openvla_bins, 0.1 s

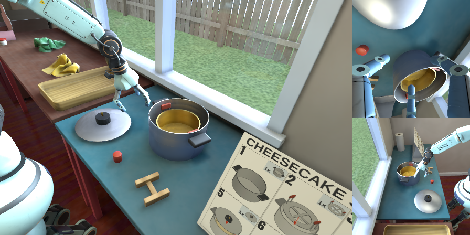R -163 -66 839, 21 68 70, 82 -52 25, 94, tips 0 -60 147, 47 27 147, -45 26 147. Base. Camera 646, 6 -80 -59

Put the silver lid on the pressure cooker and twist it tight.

112 125 134 129 126 130 153 128 130 128 128 128 128 129 127 128 128 128 128
